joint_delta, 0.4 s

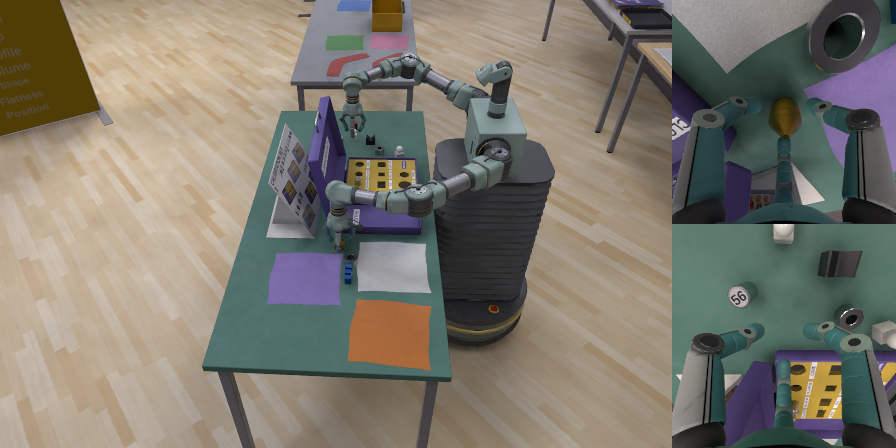R joints 110 37 -112 75 -104 102 32, 586 -280 118, 0 1 -100, -87 50 0, 52, tips 0 -34 147, 29 17 147, -29 17 147. L joints 91 42 -95 61 -120 104 75, 611 376 28, 0 0 -100, 1 100 0, 58, tips 0 37 147, 32 -19 147, -32 -19 147. Torso joints 254. Base. Camera 485 1786 1354, 7 -75 -66, -100 -7 -4

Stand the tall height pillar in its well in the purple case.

R457434479269518512333501t500500500i500500500m500500500 L500501500501500500500499t500500500i500500500m500500500 B500500500
